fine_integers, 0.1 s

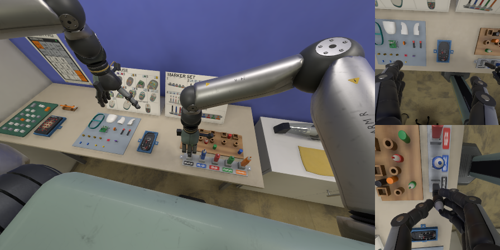R 394 63 144, -7 -1 -100, -99 -13 7, 17, tips 0 -16 144, 23 11 145, 0 19 147, -23 10 145. L 446 378 329, 0 0 -100, 0 -100 0, 126, tips 0 76 145, 23 -74 147, 0 -74 147, -23 -74 147. Base. Camera 126 18 708, 57 12 -81, 21 -98 0
39419,6326,14358,23166,-20382,-772,1734,0,-1607,14383,2303,1095,14458,0,1897,14729,-2303,1027,14482,44629,37843,32918,-31381,1,-47,12610,0,7573,14486,2303,-7404,14656,0,-7404,14656,-2303,-7404,14656,0,0,0

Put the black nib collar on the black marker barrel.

39500,6262,13831,23041,-20253,-1043,294,0,-920,14123,2303,1121,14461,0,716,14335,-2303,976,14480,44685,37828,32897,-31384,3,-28,12610,0,7573,14486,2303,-7404,14656,0,-7404,14655,-2303,-7404,14655,11,16,3
